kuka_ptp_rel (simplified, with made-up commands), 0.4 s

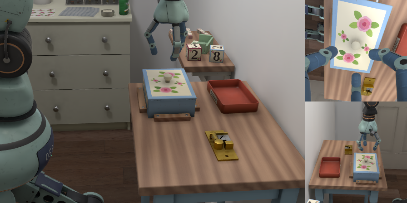R joints -18 0 110 -4 59 32, 374 114 158, 0 -1 -100, 98 -21 0, 56, tips 0 -43 147, 28 16 147, -28 16 147. Torso joints 149. Base. Camera 346 -911 541, -1 88 -47, 100 3 2

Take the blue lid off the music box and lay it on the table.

PTP_REL {A1 -0.09, A2 0.28, A3 2.36, A4 -0.17, A5 -2.61, A6 24.33}
GRIP(23.6)
SET_thumb({thumb_x 0.0, thumb_y 16.2, thumb_z -3.9})
SET_index({index_x -21.2, index_y -12.0, index_z -8.0})
SET_middle({middle_x 21.1, middle_y -12.0, middle_z -8.0})
